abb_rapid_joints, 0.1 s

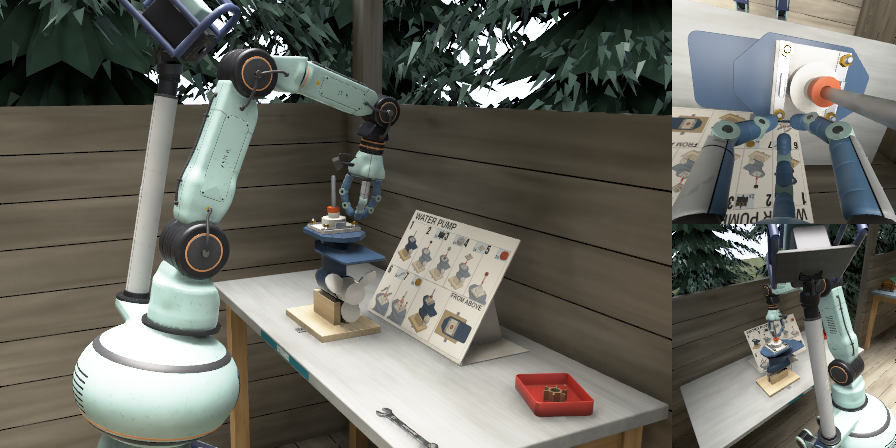R joints -4 3 95 7 79 -64, 389 58 1013, -16 12 -98, 42 91 4, 18, tips 0 -17 146, 14 8 146, -15 9 147. Torso joints 141. Base. Camera -430 -1376 1313, 46 87 -20, 88 -47 0
MoveAbsJ [-3.9,2.8,95.4,7.0,79.4,-63.6], vmax, fine, tool0;
g_MoveTo 17.8;
Set_thumb [0.0,-16.8,146.1];
Set_index [14.5,8.4,146.1];
Set_middle [-14.8,8.6,146.6];
Set_torso [140.5];
Set_base [0.0,0.0,0.0];

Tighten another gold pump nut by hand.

MoveAbsJ [-2.6,1.3,97.5,8.1,78.0,-91.4], vmax, fine, tool0;
g_MoveTo 18.3;
Set_thumb [0.0,-17.0,146.2];
Set_index [14.6,8.1,146.2];
Set_middle [-14.4,8.4,146.1];
Set_base [0.1,0.0,0.0];
